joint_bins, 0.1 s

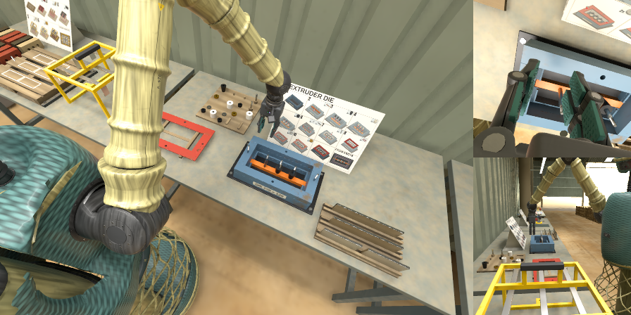R joints 144 -2 -35 115 33 -40 -42, 605 -488 172, -1 -1 -100, -22 -98 1, 44. Torso joints 650. Base. Camera -53 -472 863, 56 9 -82, 23 -97 5

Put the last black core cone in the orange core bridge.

124 124 132 122 130 125 135 104 128 128 128 128
